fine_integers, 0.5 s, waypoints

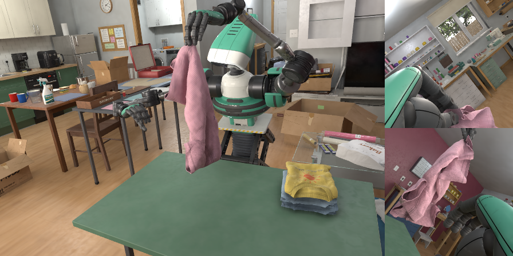R 572 -233 263, 29 73 -61, 23 57 79, 42, tips 15 18 125, 21 75 125, 4 75 125, -13 76 121, -27 78 109. L 645 50 585, 57 -21 -79, -74 27 -61, 0, tips 13 -40 125, 19 -53 126, 4 -52 126, -13 -47 122, -28 -49 109. Base. Camera 1428 480 628, -82 -47 -34, -47 88 -9
57160,-23295,26251,5146,26314,12918,4158,1510,1836,12453,2089,7490,12533,437,7499,12523,-1256,7579,12138,-2745,7783,10941,64476,4970,58466,-15336,21841,-7518,0,1292,-3961,12516,1859,-5255,12609,407,-5176,12579,-1279,-4705,12196,-2799,-4855,10907,0,0,0

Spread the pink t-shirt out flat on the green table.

57155,-23295,26254,5147,26314,12920,4147,1505,1856,12452,2089,7432,12533,435,7494,12526,-1260,7598,12134,-2739,7769,10941,64461,4962,58486,-15329,21840,-7518,0,1714,-6411,11504,2019,-3791,12012,459,-4511,12246,-1273,-4757,12183,-2790,-4851,10907,-4,-5,-5
